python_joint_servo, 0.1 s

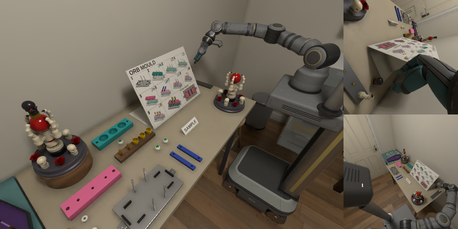R joints 28 81 83 56 -45 61 -91, 637 137 965, 39 8 -92, -19 98 1, 17, tips 13 19 105, 13 60 105, 5 36 62. Torso joints 579. Base. Camera 83 1041 1400, 49 -59 -64, -77 -64 0
arm.servo_j([0.494, 1.415, 1.455, 0.977, -0.777, 1.069, -1.588])
arm.gripper.move(0.017)
arm.move_thumb(0.013, 0.019, 0.105)
arm.move_index(0.013, 0.060, 0.105)
arm.move_middle(0.005, 0.036, 0.062)
torso.move(0.579)
base.move(0.000, 0.000, 0.000)

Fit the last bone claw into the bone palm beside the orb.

arm.servo_j([0.372, 1.529, 1.432, 0.713, -0.827, 0.972, -1.654])
arm.gripper.move(0.016)
arm.move_index(0.014, 0.059, 0.105)
